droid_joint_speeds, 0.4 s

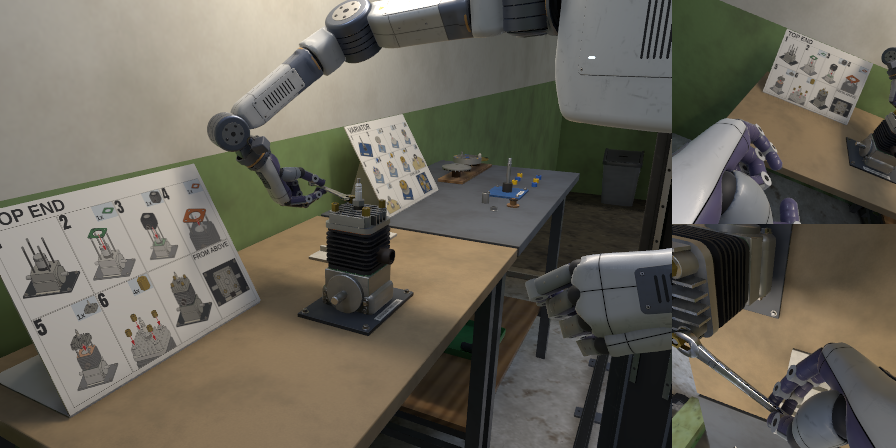R joints 80 65 -120 64 105 -100 -7, 304 -542 204, -99 1 -12, 12 8 -99, 0, tips 15 39 124, 24 54 125, 6 54 124, -10 43 56, -22 42 51. L joints 2 30 2 110 89 -82 5, 411 161 251, -41 -71 -57, -86 50 0, 17, tips 17 -24 107, 17 -70 108, 6 -44 74, -10 -40 66, -22 -39 60. Torso joints 902. Base. Camera 839 453 469, -48 -83 -29, -86 50 0

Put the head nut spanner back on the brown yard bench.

[-0.01, -0.02, 0.01, -0.07, 0.00, -0.01, -0.05, 1.00, 0.000, 0.000, 0.000, 0.000, 0.000, 0.000, 0.000, 0.000, 0.000, 0.000, 0.000, 0.000, 0.000, 0.000, 0.000, 0.00, 0.00, 0.00, 0.00, 0.00, 0.00, 0.00, 0.82, 0.000, 0.000, 0.000, 0.000, 0.000, 0.000, 0.000, 0.000, 0.000, 0.000, 0.000, 0.000, 0.000, 0.000, 0.000, 0.000, 0.000, 0.000, 0.000]
